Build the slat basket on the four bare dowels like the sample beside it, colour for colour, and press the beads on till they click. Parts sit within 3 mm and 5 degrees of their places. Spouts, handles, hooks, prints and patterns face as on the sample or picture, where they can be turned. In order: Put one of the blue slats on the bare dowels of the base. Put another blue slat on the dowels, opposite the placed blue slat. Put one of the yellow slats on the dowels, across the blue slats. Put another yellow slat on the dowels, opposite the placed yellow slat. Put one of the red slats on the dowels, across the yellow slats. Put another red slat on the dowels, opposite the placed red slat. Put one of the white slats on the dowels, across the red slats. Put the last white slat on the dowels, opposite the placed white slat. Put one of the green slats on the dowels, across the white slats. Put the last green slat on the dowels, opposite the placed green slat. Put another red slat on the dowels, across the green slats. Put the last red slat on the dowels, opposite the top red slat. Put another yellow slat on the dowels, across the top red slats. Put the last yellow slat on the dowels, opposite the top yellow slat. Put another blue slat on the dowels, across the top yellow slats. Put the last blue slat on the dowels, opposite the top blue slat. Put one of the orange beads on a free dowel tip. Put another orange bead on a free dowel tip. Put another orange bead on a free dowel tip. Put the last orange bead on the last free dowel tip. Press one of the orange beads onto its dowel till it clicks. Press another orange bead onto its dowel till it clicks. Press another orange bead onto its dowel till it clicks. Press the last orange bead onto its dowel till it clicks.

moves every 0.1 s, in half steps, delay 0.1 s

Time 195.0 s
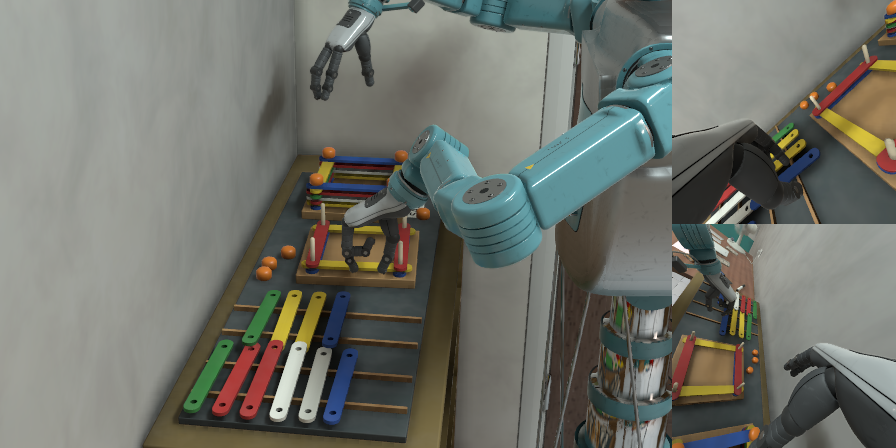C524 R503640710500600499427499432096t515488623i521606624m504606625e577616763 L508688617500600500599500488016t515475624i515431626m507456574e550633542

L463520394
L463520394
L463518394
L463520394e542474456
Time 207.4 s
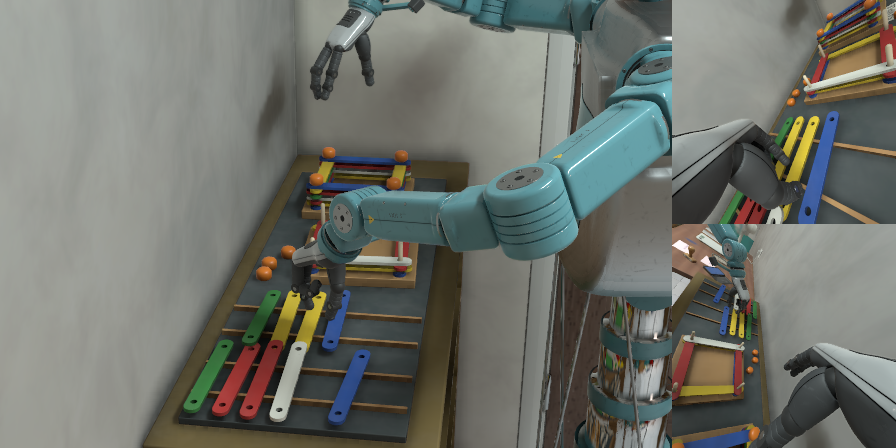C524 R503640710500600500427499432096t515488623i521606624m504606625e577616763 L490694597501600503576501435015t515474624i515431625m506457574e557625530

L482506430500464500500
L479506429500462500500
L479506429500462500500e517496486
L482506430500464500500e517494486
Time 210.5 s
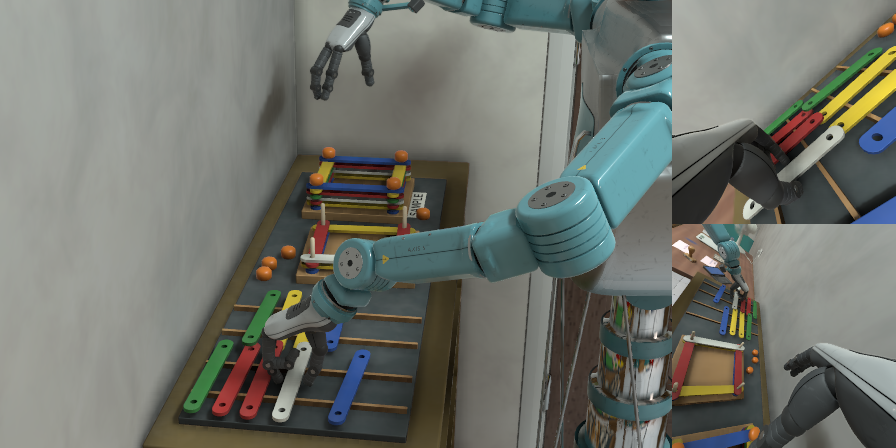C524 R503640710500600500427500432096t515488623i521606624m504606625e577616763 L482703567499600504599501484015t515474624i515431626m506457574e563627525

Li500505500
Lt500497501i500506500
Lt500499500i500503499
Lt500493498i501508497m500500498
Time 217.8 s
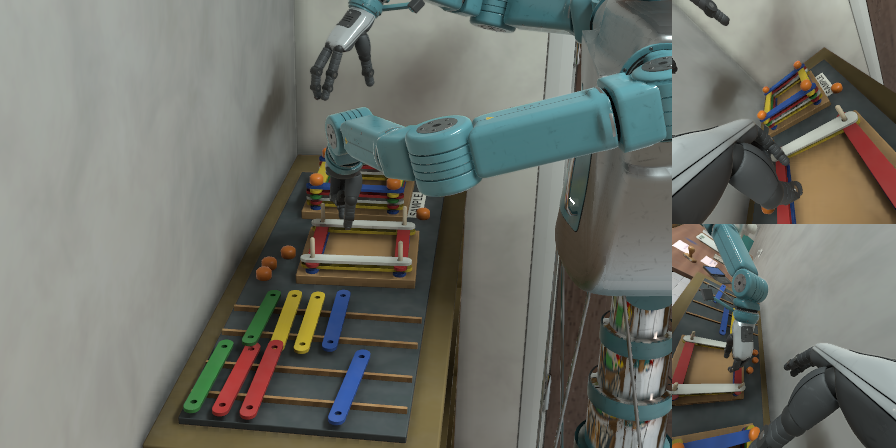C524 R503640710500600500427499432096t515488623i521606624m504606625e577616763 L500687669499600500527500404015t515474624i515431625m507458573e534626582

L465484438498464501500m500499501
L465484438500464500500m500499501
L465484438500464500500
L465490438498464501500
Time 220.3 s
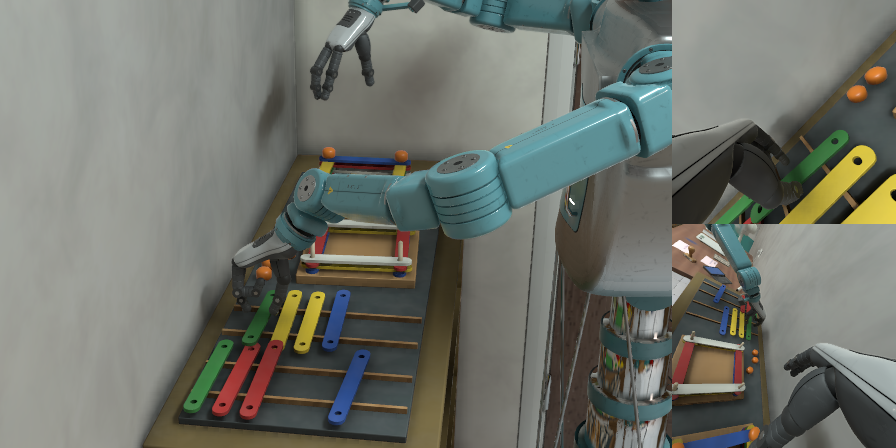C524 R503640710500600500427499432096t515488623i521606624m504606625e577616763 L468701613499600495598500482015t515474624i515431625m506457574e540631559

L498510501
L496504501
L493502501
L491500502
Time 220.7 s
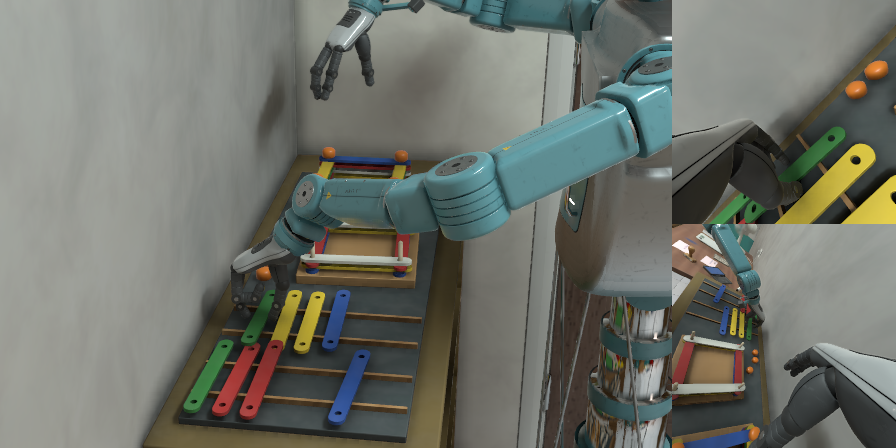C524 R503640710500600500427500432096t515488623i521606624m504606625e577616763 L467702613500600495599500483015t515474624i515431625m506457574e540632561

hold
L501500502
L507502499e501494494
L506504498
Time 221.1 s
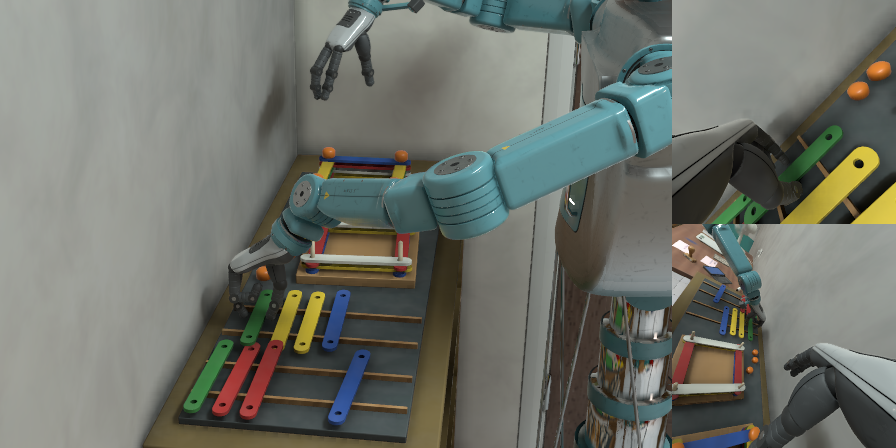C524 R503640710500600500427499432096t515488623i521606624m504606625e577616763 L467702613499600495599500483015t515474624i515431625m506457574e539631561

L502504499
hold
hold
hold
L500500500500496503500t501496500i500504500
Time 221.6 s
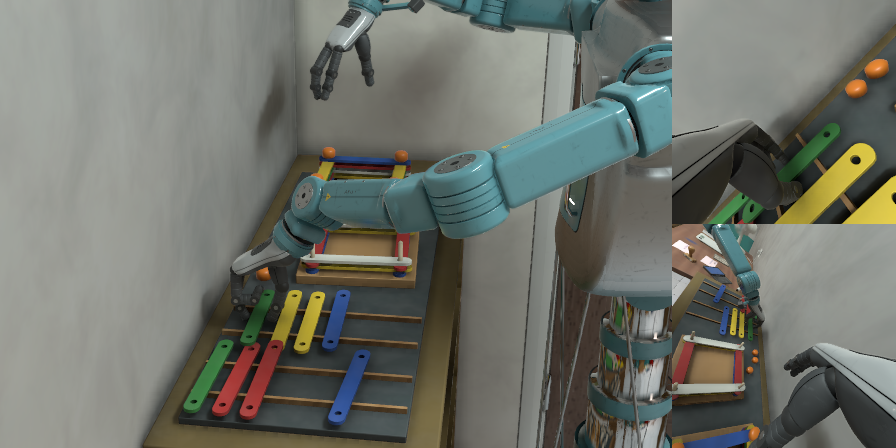C524 R503640710500600500427500432096t515488623i521606624m504606625e577616763 L467703613499600495599500483015t515474624i515431625m506457574e539631561

L498500501500492503500
L498500501500494500500t500496500i500504500
Lt500497500i500504500
Lt500497500i500505500
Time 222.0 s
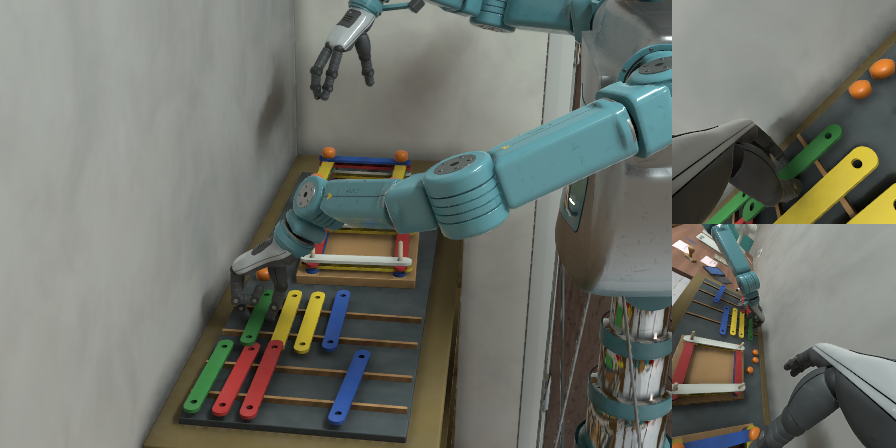C524 R503640710500600500427500432096t515488623i521606624m504606625e577616763 L467703613499600495599500487010t515471624i515435625m506457574e539632561

L500498500t500498499i500503499
L500486500t501492498i501508497m500500498
L502470506t501486495i502513495m500500497
L510458528t501485496i502513496m500500497
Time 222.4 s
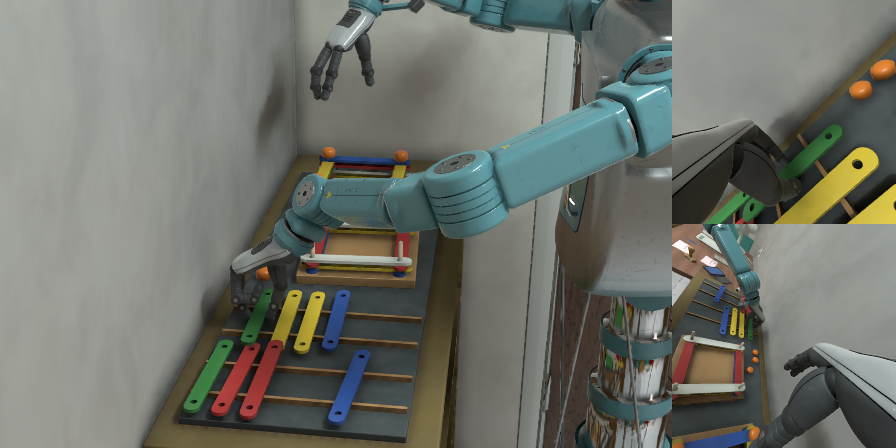C524 R503640710500600500427500432096t515488623i521606624m504606625e577616763 L467701613499600495599500487009t515470624i515437625m506456573e539630561

L521452555502498499500i502513496m500500497
L529456577m500500497
L532462587503500500500m500500497e486486540
L533466592m500500497e485486548
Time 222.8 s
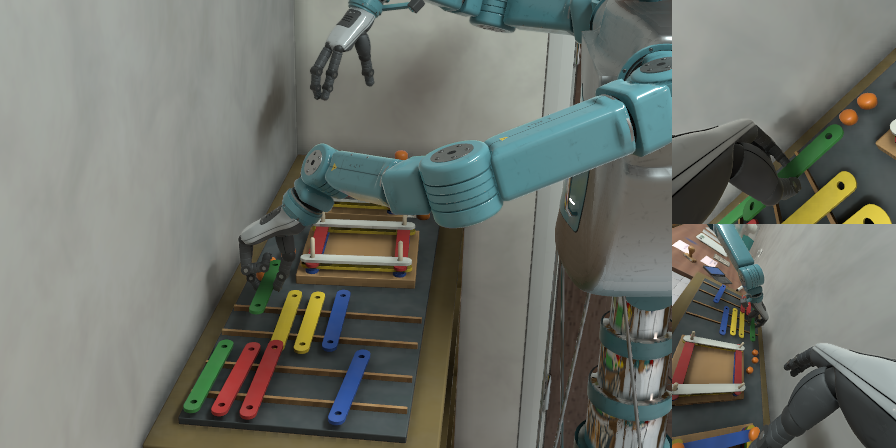C524 R503640710500600500427500432096t515488623i521606624m504606625e577616763 L472692626499600496599500488008t515469624i516437625m506456569e537628566

L534466590502500499500e486488555
L536466592502500499500m500500497e488490558
L534466593e490490564
L535474595503500500500m500500497e494494569
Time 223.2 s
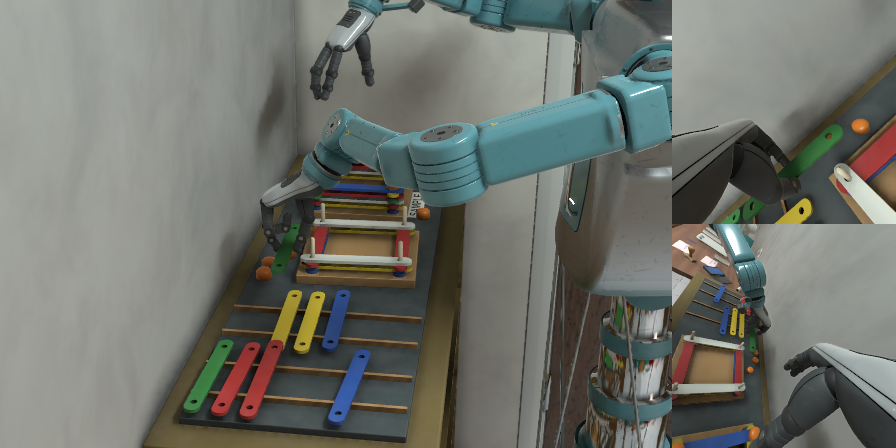C524 R503640710500600500427500432096t515488623i521606624m504606625e577616763 L479684646499600497599500487008t515469624i516437625m506456566e534625579

L534482593504498499500e498496574
L532488587
L530492579m500499499
L522498556
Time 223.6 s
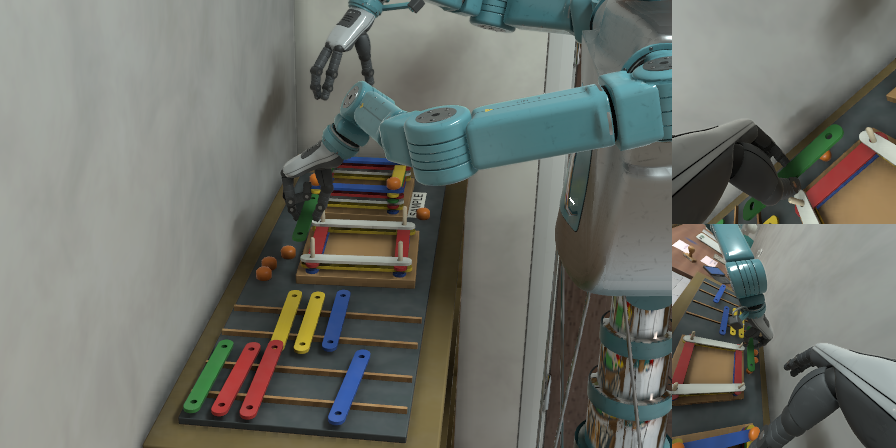C524 R503640710500600500427500432096t515488623i521606624m504606625e577616763 L487681665500600499599500488008t515469624i516437625m506456564e535625594

L515502534
L506502513503500500500
L501500504
hold
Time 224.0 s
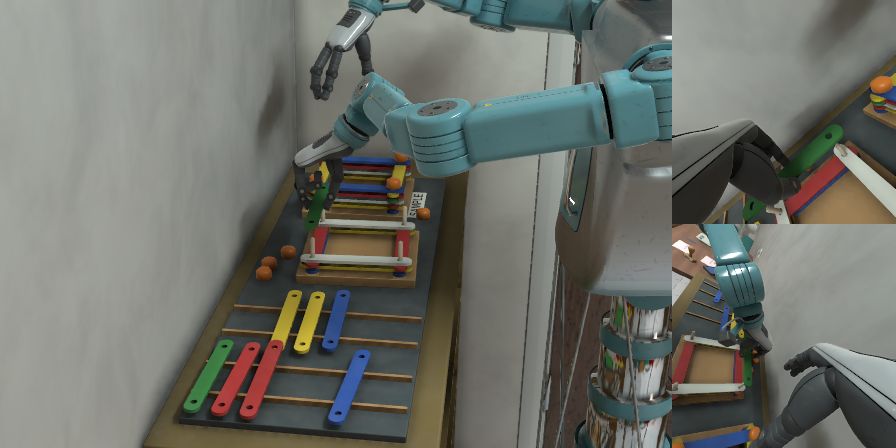C524 R503640710500600500427500432096t515488623i521606624m504606625e577616763 L490681671500600500599500488008t515469624i516437625m506455563e536625598

hold
L501520502497500500500
L501536502497498500500
L500534500
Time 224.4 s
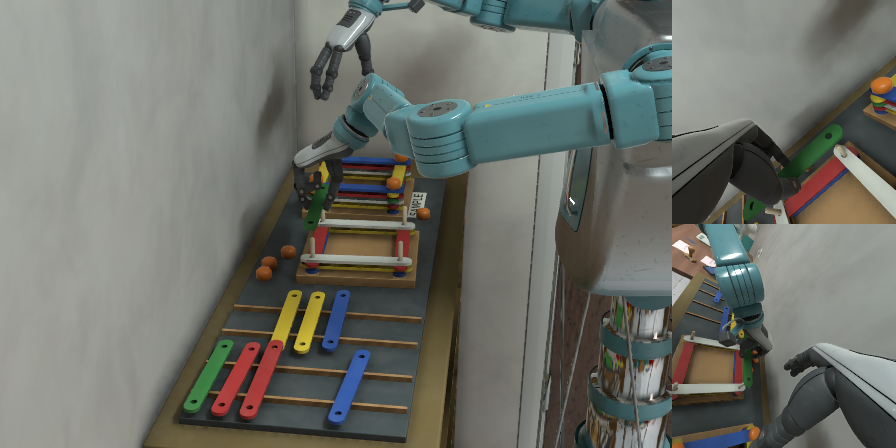C524 R503640710500600500427500432096t515488623i521606624m504606625e577616763 L490683672500600499599500489008t515469624i516437625m506455563e536627599

L500520500
L502514499
L502512499
hold
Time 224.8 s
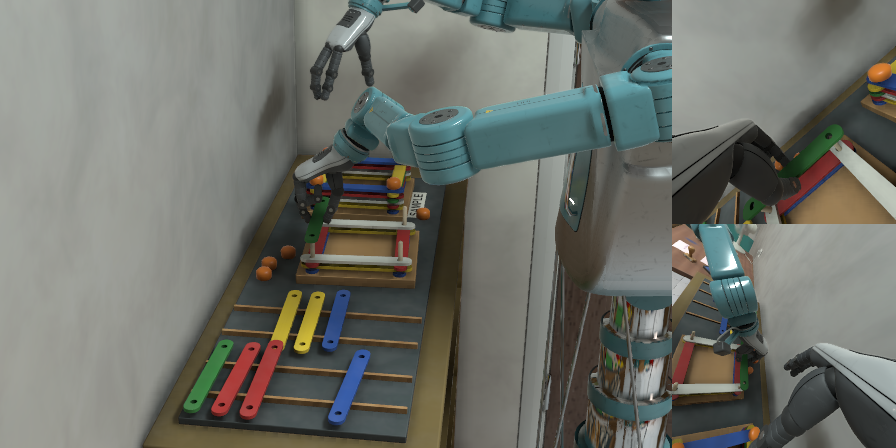C524 R503640710500600500427500432096t515488623i521606624m504606625e577616763 L490688671500600499599500489008t515469624i516437625m506455563e537629599

hold
hold
L500518500
L500534500
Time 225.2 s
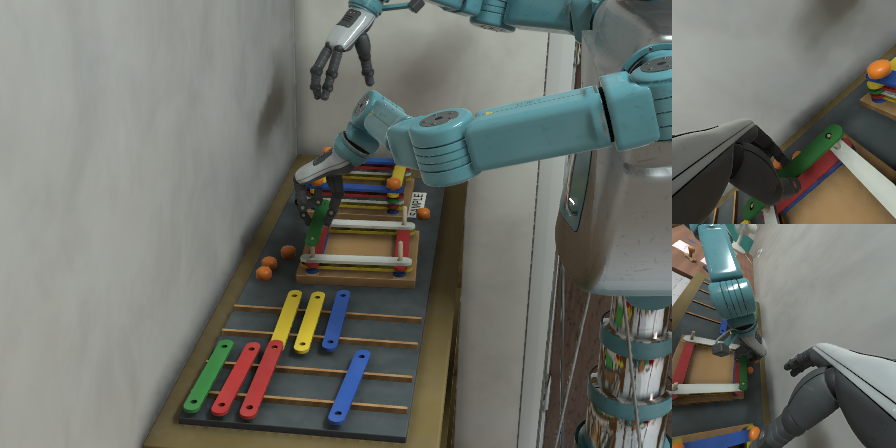C524 R503640710500600500427499432096t515488623i521606624m504606625e577616763 L490689671500600499599500489008t515469624i516437625m506455563e537630600

L501536502
L500526500e503506507
L500514500
hold
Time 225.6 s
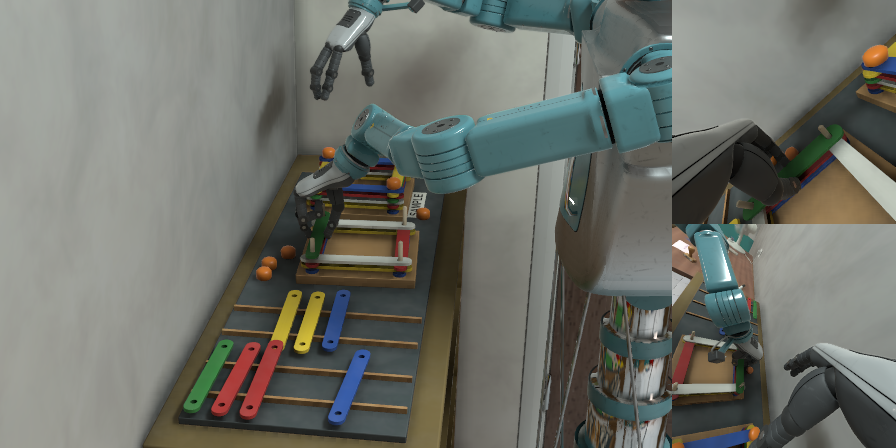C524 R503640710500600500427499432096t515488623i521606624m504606625e577616763 L490695671500600499599500489008t515469624i516437625m506455563e538632601

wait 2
Lt501493498i501507498
Lt500501500i500501500
Li500499500
Lt500501500i500498500
Lt500501500i500498500
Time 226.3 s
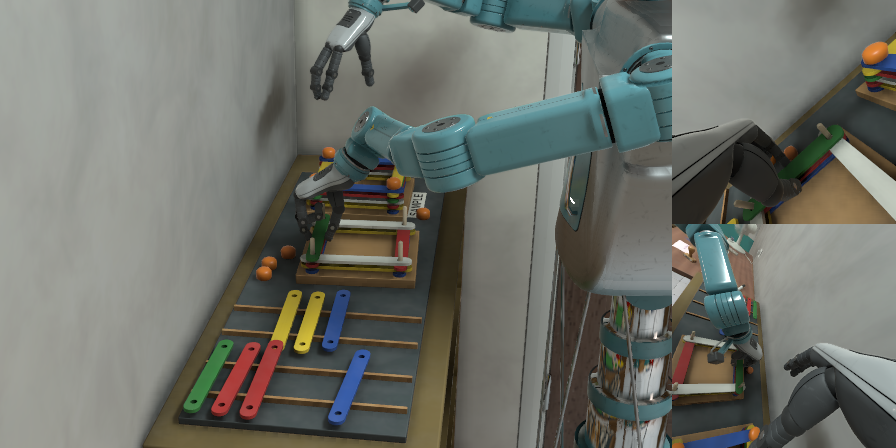C524 R503640710500600500427500432096t515488623i521606624m504606625e577616763 L490695671500600499599500489011t515471624i515435625m506455563e538632601

Lt500502500i500498500
hold
Lt500502500m500501503
L497490497t500502500i500499500m500500506
L496470488i500499500m500500506
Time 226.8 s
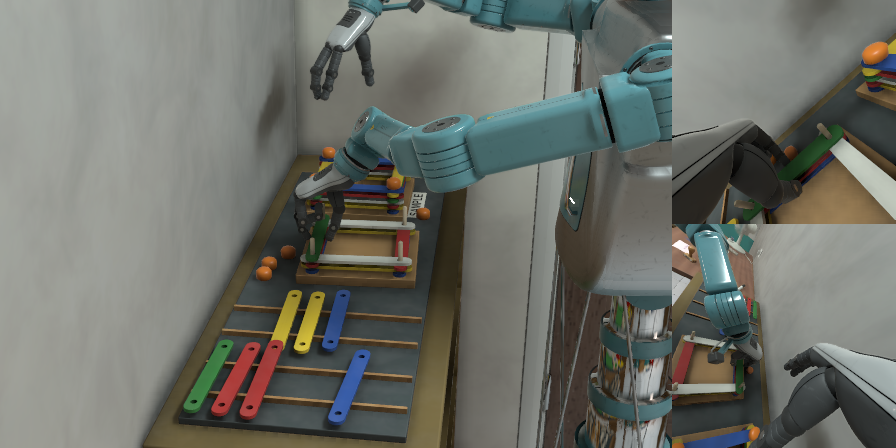C524 R503640710500600500427499432096t515488623i521606624m504606625e577616763 L490695671500600499599500489014t515473624i515433625m506456566e538632600

L488454466i500499500m500500504
L477450436500502500500m500499503
L467456411m500500502
L464468401m500500502e490476411
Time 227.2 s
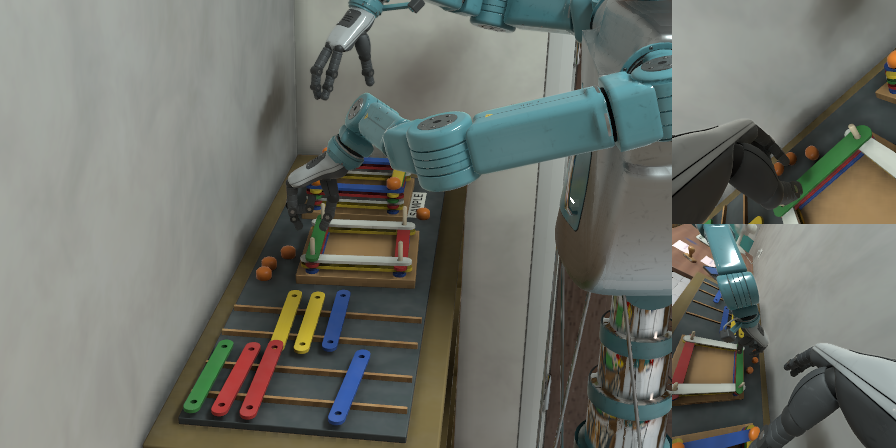C524 R503640710500600499427499432096t515488623i521606624m504606625e577616763 L485685659499600499599501488016t515474624i515432625m507455570e535627588

L462486399500502500500t500501500m500500502e497482413
L462506399m500500502e506494418
L463518396500502497500e513500423
L463520396m500500502e516498428
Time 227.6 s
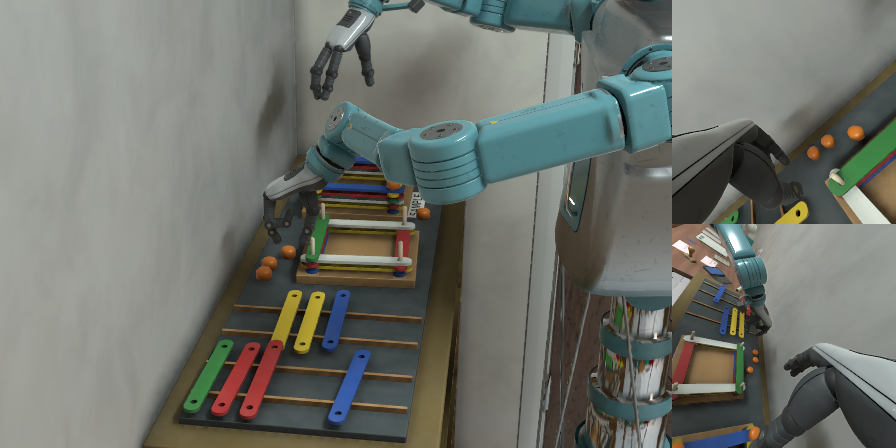C524 R503640710500600499427499432096t515488623i521606624m504606625e577616763 L477685637500600499599500487016t515475624i515432625m507456572e535625570

L463520396500502500500
L463520396m500501501
L463518396500502500500
L461518398500502500500
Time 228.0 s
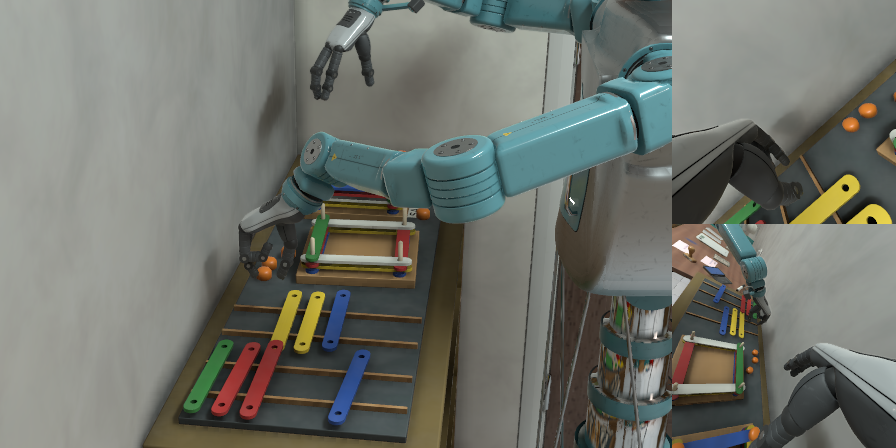C524 R503640710500600500427499432096t515488623i521606624m504606625e577616763 L468689615500600500599500486016t515475624i515432625m507456574e539626557

L461520398500502500500
L463520396500502500500e515496467
L463518396501502502500
L461516398501502502500
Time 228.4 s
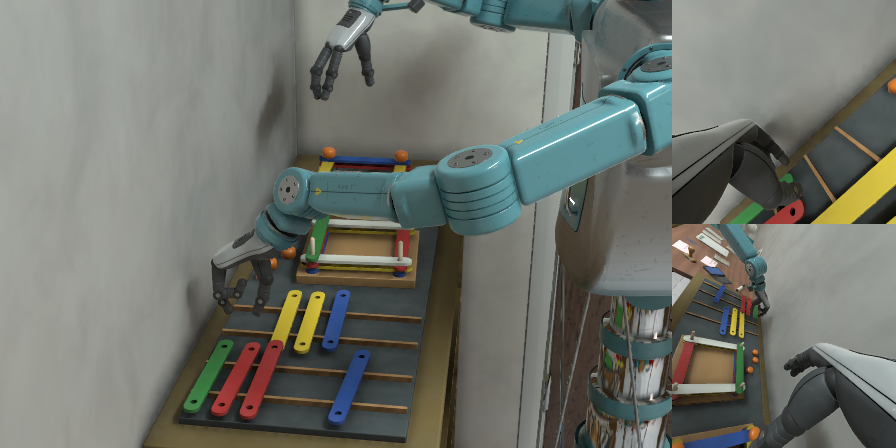C524 R503640710500600500427499432096t515488623i521606624m504606625e577616763 L460693593500600500599500484016t515475624i515432625m507457574e542626550

L465520402500502500500
L466518410
L474520429498502501500
L485520456
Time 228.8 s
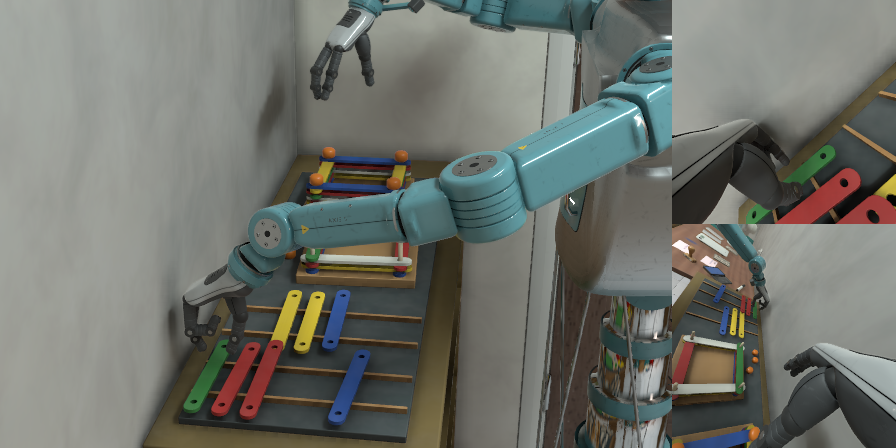C524 R503640710500600500427499432096t515488623i521606624m504606625e577616763 L453697575500600500599500483016t515475624i515432625m507457574e543628550

L492516478
hold
L499502498500500500500
L500500500
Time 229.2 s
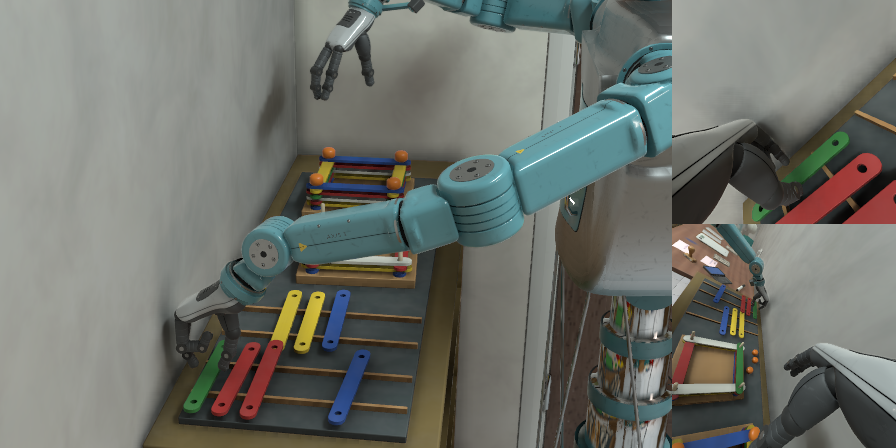C524 R503640710500600500427499432096t515488623i521606624m504606625e577616763 L452699572500600500598500482016t515475624i515432625m507457574e543630551

hold
L500506500
L500516500500502500500
L500520503500504500500
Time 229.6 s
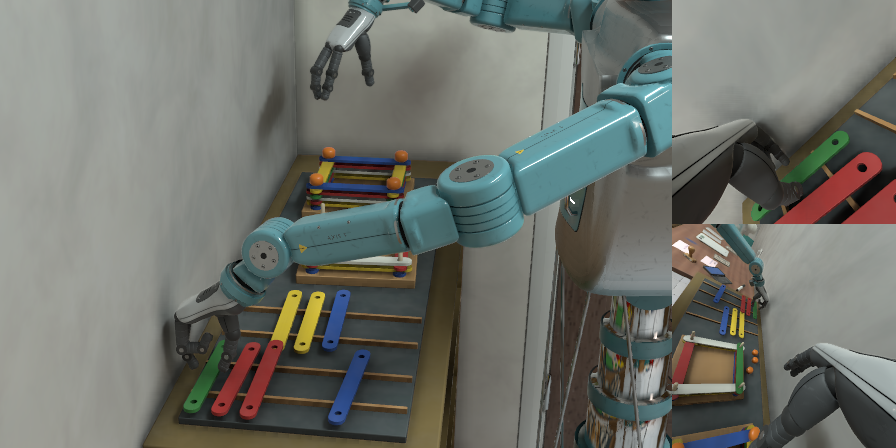C524 R503640710500600500427499432096t515488623i521606624m504606625e577616763 L452701572500600500598500482016t515475624i515432625m507457574e543631552

L498514501
L496506501
L493502501
L493500503
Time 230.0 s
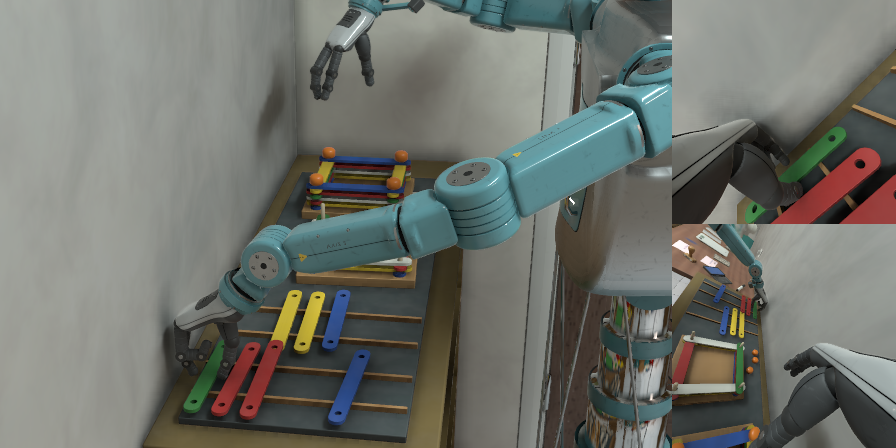C524 R503640710500600500427500432096t515488623i521606624m504606625e577616763 L451702572500600500598500481016t515475624i515432625m507457574e542632555

L494500502
L497500500
L504502499
L507504499
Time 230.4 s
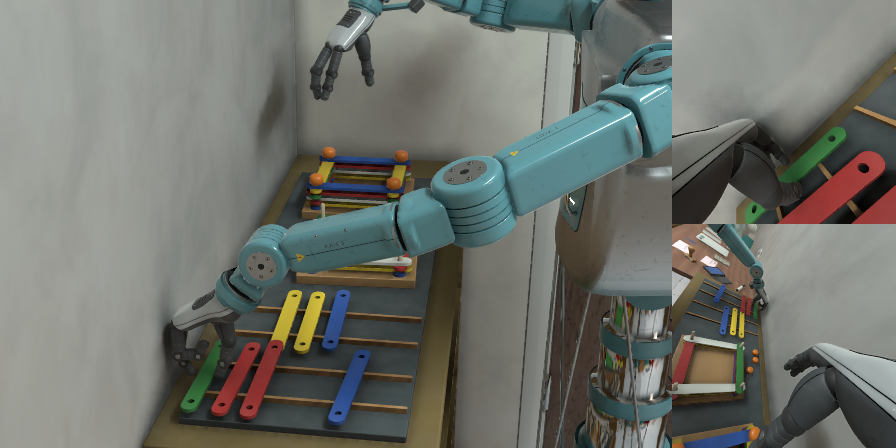C524 R503640710500600500427499432096t515488623i521606624m504606625e577616763 L451703572500600500598500481016t515475624i515432625m507457574e542632556

L503504497
L502504499
hold
L500500500
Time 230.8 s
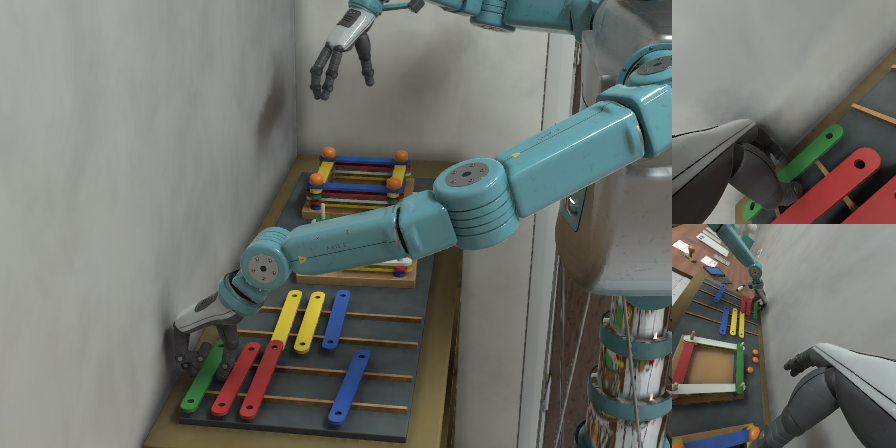C524 R503640710500600500427499432096t515488623i521606624m504606625e577616763 L451703572500600500598500481016t515475624i515432625m507457574e542632555

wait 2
Lt501496500i500504500
hold
Li500504500
Lt500497500i500504500
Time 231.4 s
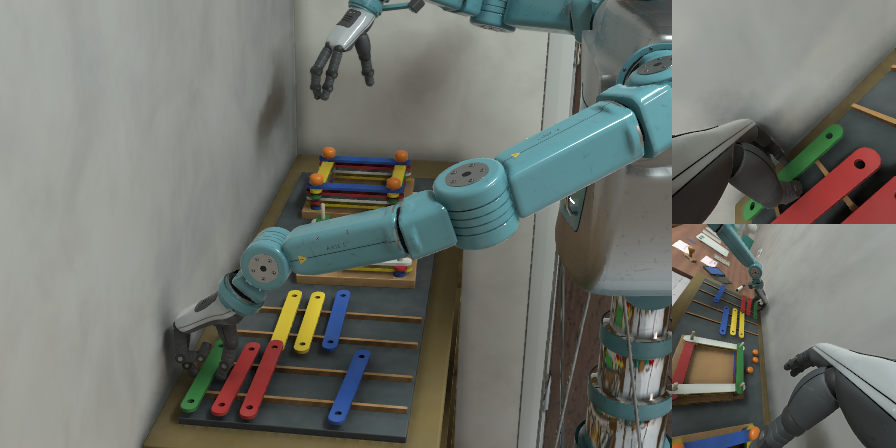C524 R503640710500600500427499432096t515488623i521606624m504606625e577616763 L451703572500600500598500481011t515472624i515435625m507457574e542632555

Lt500497500i500504500
Lt500499500i500502500
Lt500493498i501507497m500500498
Lt501487496i502513495m500500497
L500492500t501486495i502514495m500500497
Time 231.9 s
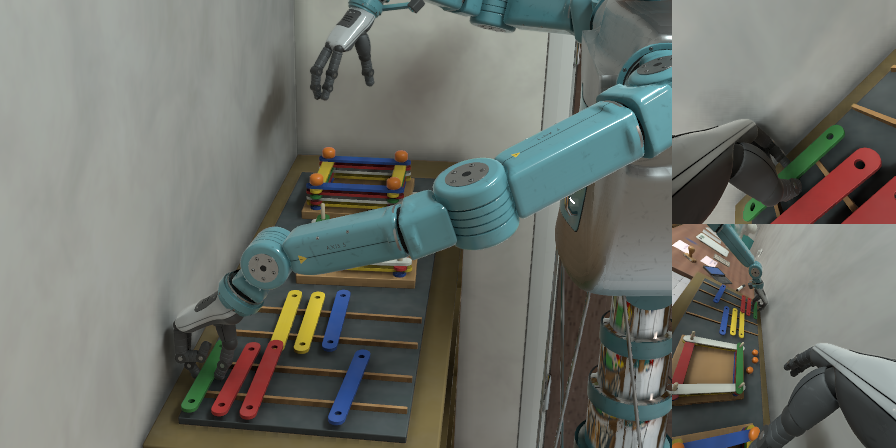C524 R503640710500600500427500432096t515488623i521606624m504606625e577616763 L451703572500600500598500481008t515470624i516437625m507457572e542632555

L501476502t501485496m500500497
L513466516m500500497
L531464539t501486496m500500497e512466454
L549470561500498497500m500500497
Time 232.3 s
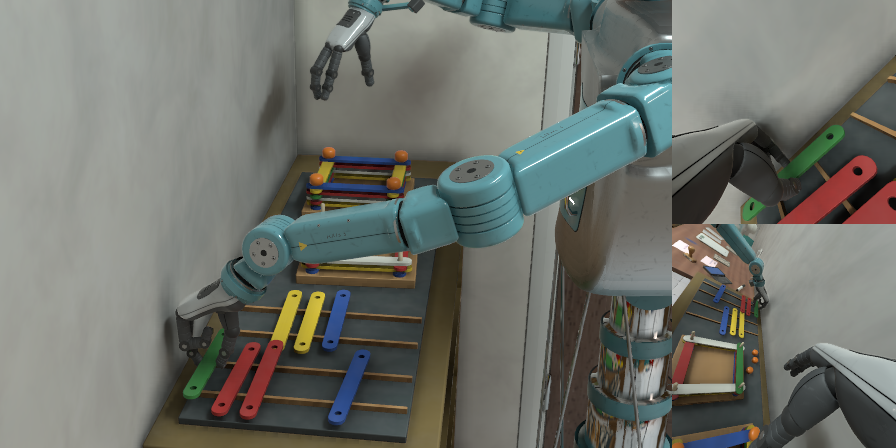C524 R503640710500600500427500432096t515488623i521606624m504606625e577616763 L454697576499600500598500481008t515470624i515438625m507456569e543628549

L560478575
L564484582500498500500m500500497
L563486585500498500500
L563486585502498499500m500500497
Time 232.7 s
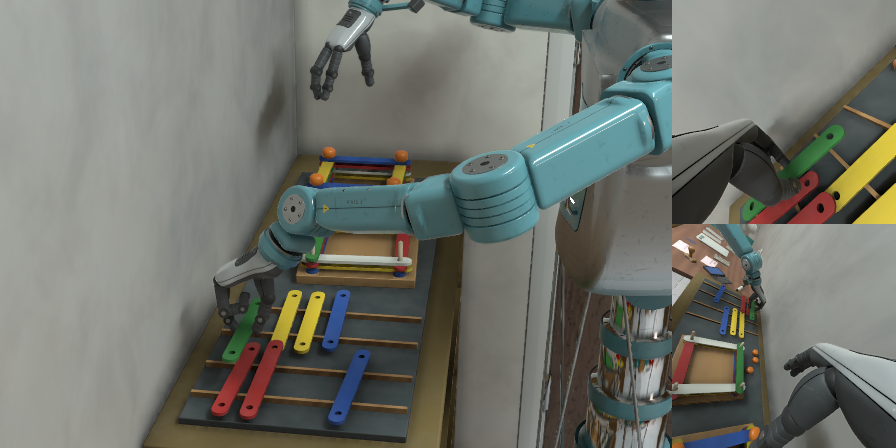C524 R503640710500600500427500432096t515488623i521606624m504606625e577616763 L467693592500600499598500482008t515470624i515438625m507456565e546625543

L565486584502498499500
L565486584502498499500e492500512
L562486584502498499500m500499499
L562484584500498500500
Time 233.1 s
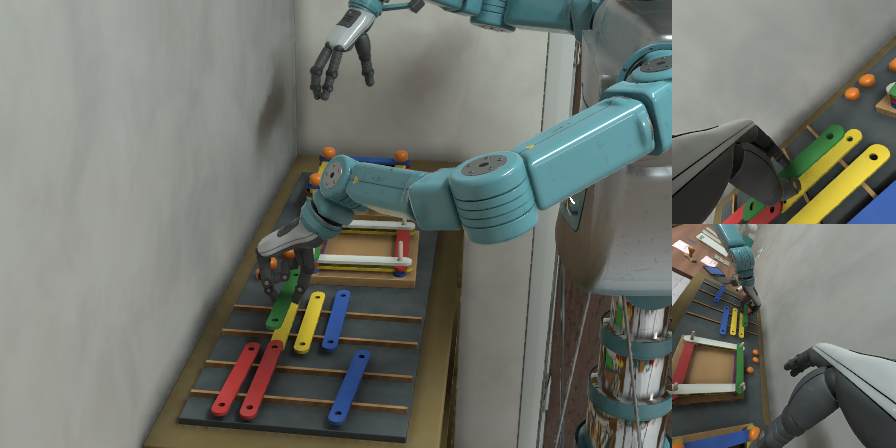C524 R503640710500600500427500432096t515488623i521606624m504606625e577616763 L481690610500600500599500484008t515470624i515438625m507456563e545626545

L564484582500498500500
L565486584499498498500
L564486582499498498500e478506549
L562486584500498500500e477504554
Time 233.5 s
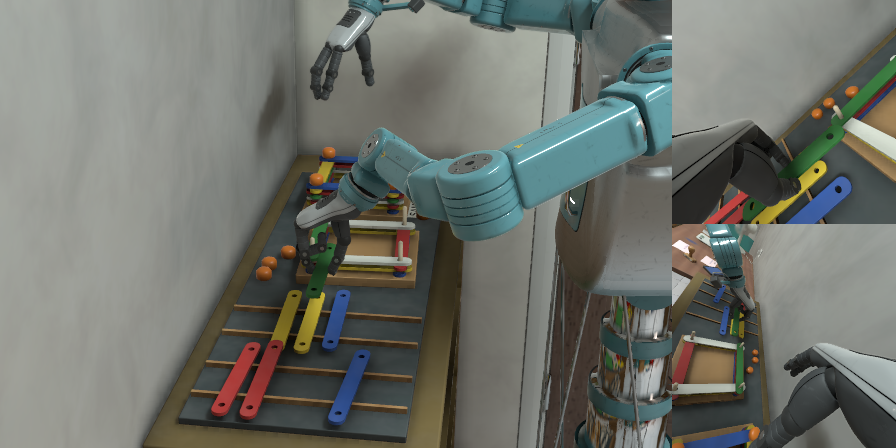C524 R503640710500600500427500432096t515488623i521606624m504606625e577616763 L495687627500600500599500486008t515470624i515438625m507455563e541628554

L562486584502498499500e478506562
L564486582e480510568
L564486582499498498500e482510573
L564486582e486510581
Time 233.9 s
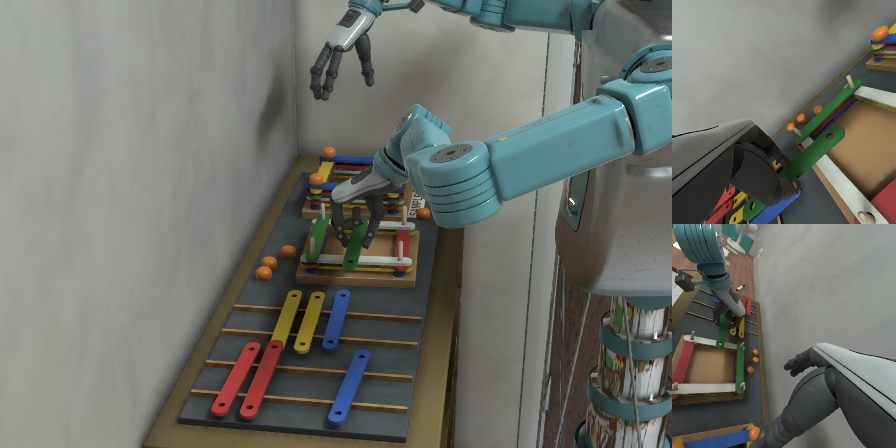C524 R503640710500600500427500432096t515488623i521606624m504606625e577616763 L509684645500600500599500487008t515470624i515438625m507455563e537630568

L564486582500498500500e491510584
L561486579500498500500e495508583
L556488573500498500500e500506582
L545492559
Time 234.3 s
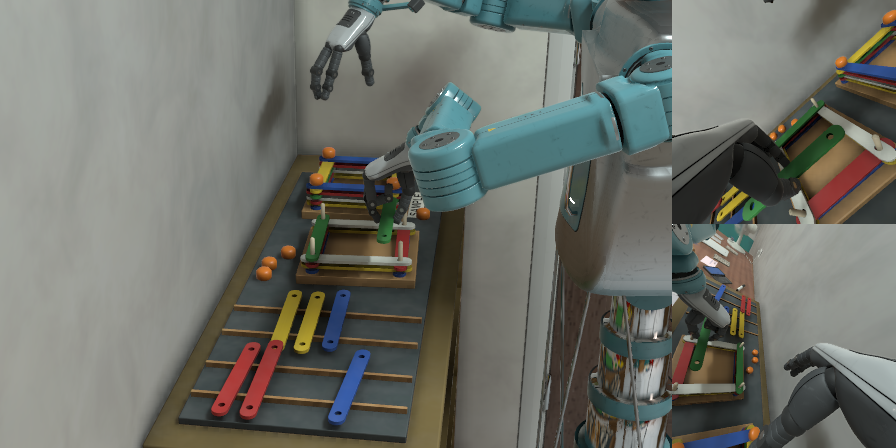C524 R503640710500600500427500432096t515488623i521606624m504606625e577616763 L522681662500600500599500489008t515470624i515438625m507455563e536631586

L530498540
L516502520
L506502508
hold
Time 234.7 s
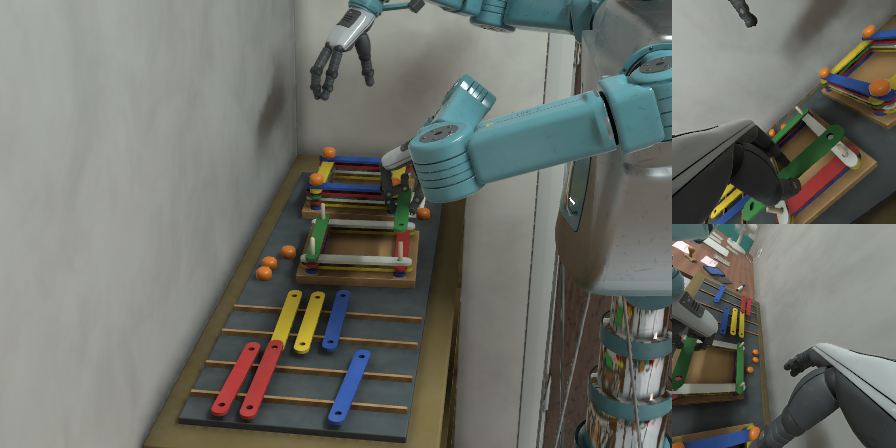C524 R503640710500600500427500432096t515488623i521606624m504606625e577616763 L527681667500600500599500489008t515470624i515438625m507455563e537632592

hold
hold
L499518498
L499536498500498500500
L500534497
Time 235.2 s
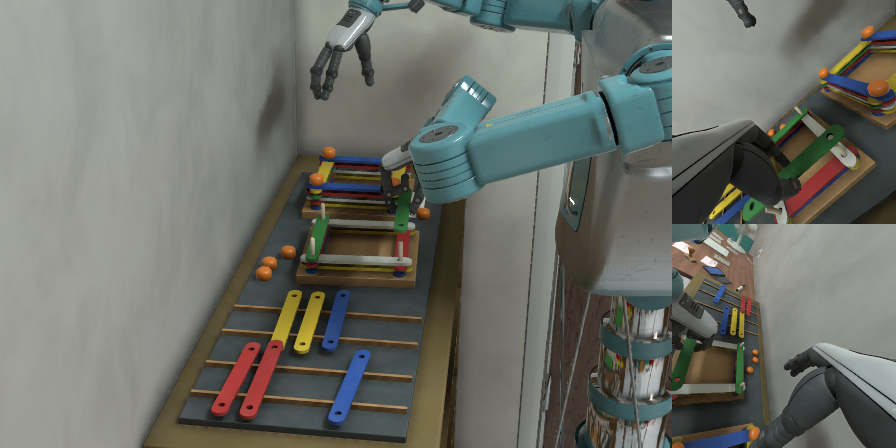C524 R503640710500600500427499432096t515488623i521606624m504606625e577616763 L527683667500600500599500489008t515470624i515438625m507455563e538634592

L500520500
L500512500
L500512500
L500508500
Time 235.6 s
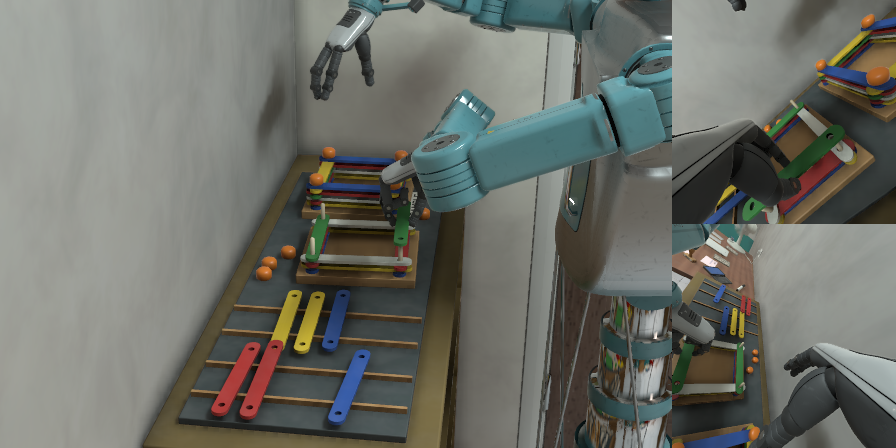C524 R503640710500600500427500432096t515488623i521606624m504606625e577616763 L527688667500600500599500490008t515470624i515438625m507455563e538636592

hold
hold
L500518500
L500534500
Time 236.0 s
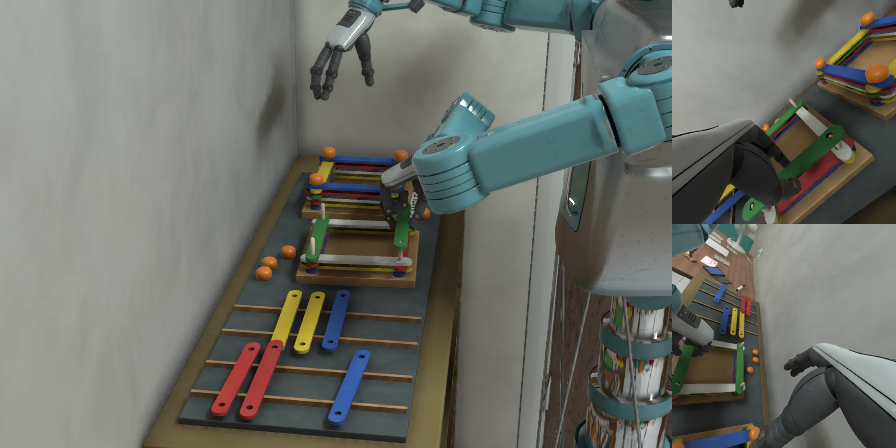C524 R503640710500600500427499432096t515488623i521606624m504606625e577616763 L527689667500600500599500490008t515470624i515438625m507455563e539637592

L500536500e504510499
L500526500
L500514500
hold
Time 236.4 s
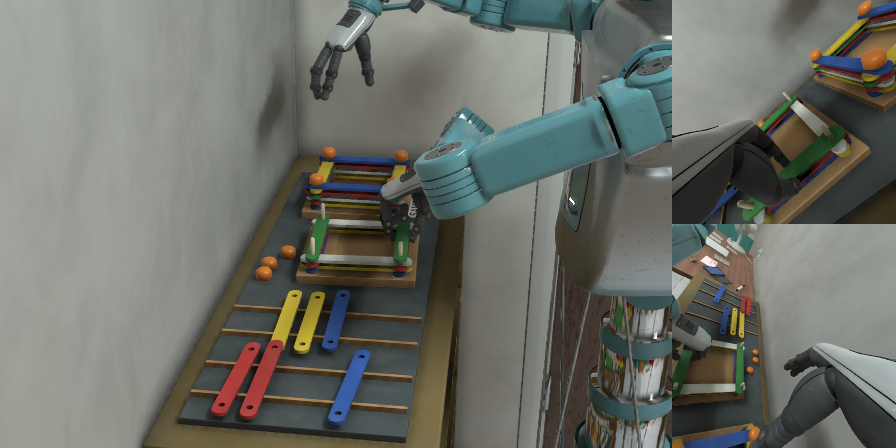C524 R503640710500600500427499432096t515488623i521606624m504606625e577616763 L527695667500600500599500490008t515470624i515438625m507455563e539639592

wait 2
Lt501493498i501506498
Lt500499500i500501500
Lt500501500i500499500
Lt500502500i500499500
Lt500502500i500498500
Lt500502500
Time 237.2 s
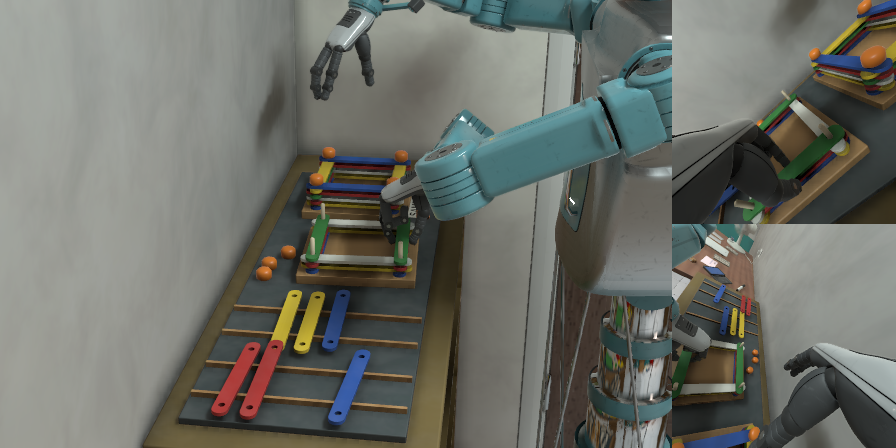C524 R503640710500600500427500432096t515488623i521606624m504606625e577616763 L527695667500600500599500490012t515472624i515435625m507455563e540639592

hold
Lt500502500i500499500m500501504
L497490497i500498500m500502507
L495470491m499502507
L485456471m500502504
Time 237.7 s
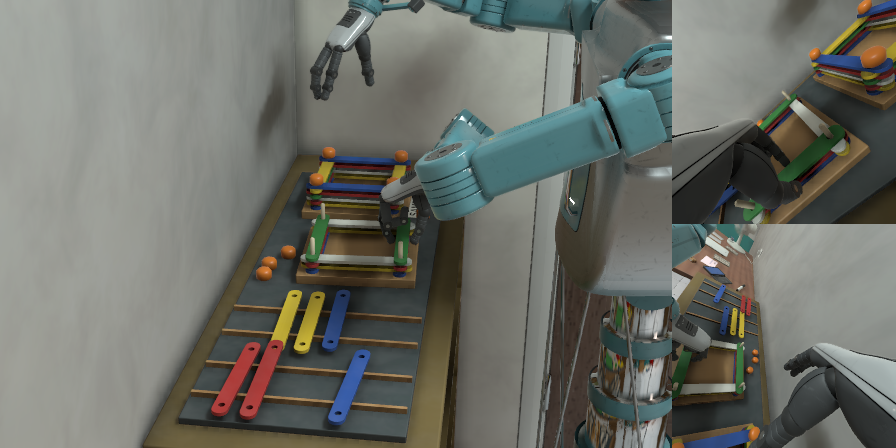C524 R503640710500600500427499432096t515488623i521606624m504606625e577616763 L526694667500600500599500490014t515474624i515433625m507457568e539638591

L469452443502502499500i500499500m500500502
L456458420m500500502e487464410
L454468411500502500500e495466404
L453482410501502502500m500500502e505474404
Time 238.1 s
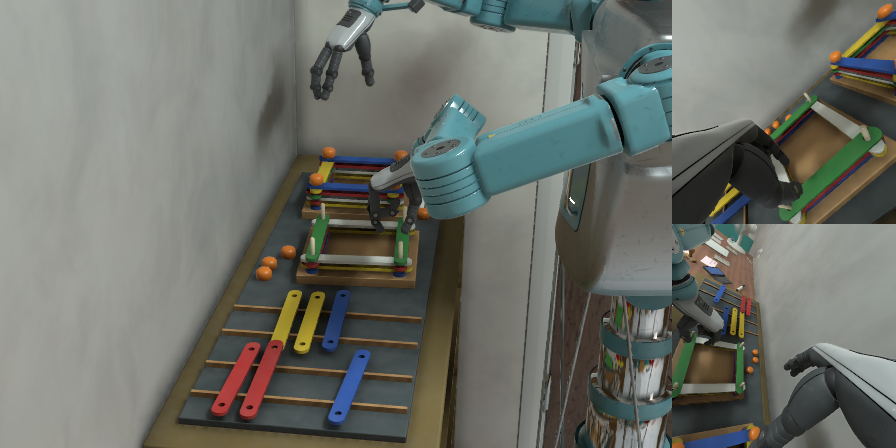C524 R503640710500600500427499432096t515488623i521606624m504606625e577616763 L519685654500600501599500489015t515474624i515431625m507458571e536631575

L451500411503502500500m500499502e516484405
L450512409502502499500e524488409
L450516406e529488415
L450518406500502500500m500499501e533488420
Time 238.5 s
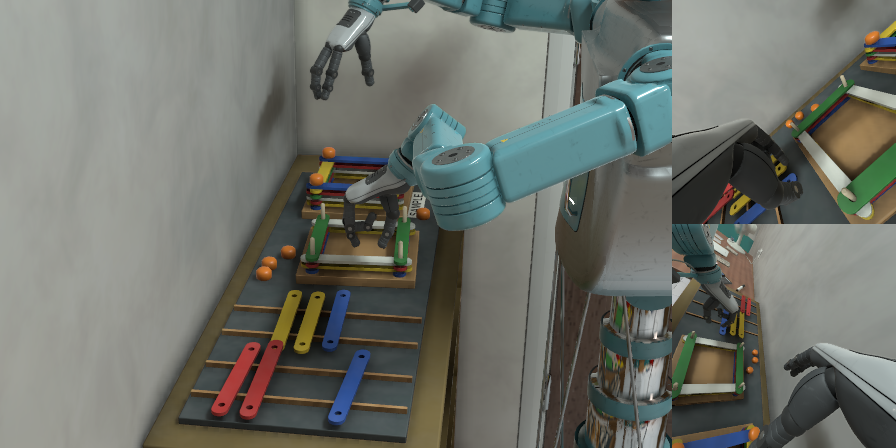C524 R503640710500600499427499432096t515488623i521606624m504606625e577616763 L508685635500600502599500487015t515474624i515431625m507457573e541628555

L450518406e535488426
L452518408502502499500e536488433
L452516408503502500500e536488440
L450516406501502502500e535488448
